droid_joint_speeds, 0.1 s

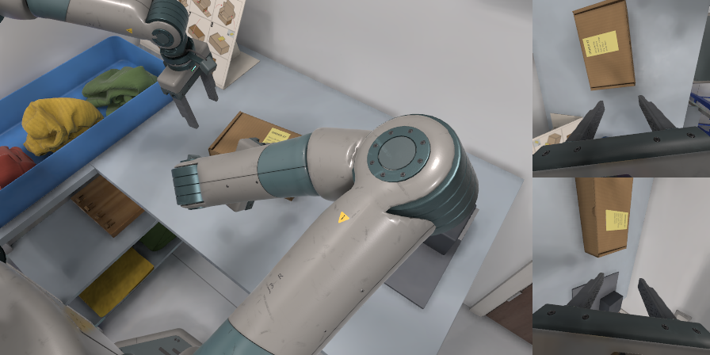R joints 124 20 -118 137 -122 92 36, 586 -125 196, 80 -21 -57, 57 -4 82, 80. L joints 125 29 -120 101 -71 71 -24, 637 154 184, 18 1 -98, -98 -6 -18, 80. Torso joints 564. Base. Camera 157 -362 828, 49 34 -81, 54 -84 -3

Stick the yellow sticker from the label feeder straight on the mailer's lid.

done
